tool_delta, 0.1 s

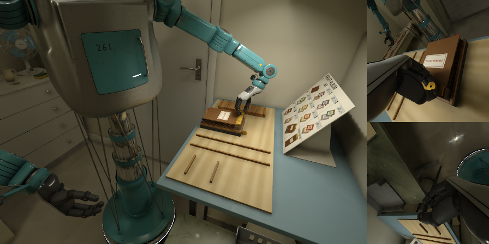R -230 424 294, 100 2 -4, -2 100 4, 24, tips 15 27 124, 21 67 125, 5 66 125. L 303 449 842, -1 100 0, 89 0 45, 17, tips 16 -30 124, 23 -61 125, 6 -62 125. Base. Camera 540, 0 52 85, 100 1 0

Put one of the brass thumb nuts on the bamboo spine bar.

R500500500500500500501t500500500i500500500m500499500 L500500500500500496485t499493498i500504499m500504499
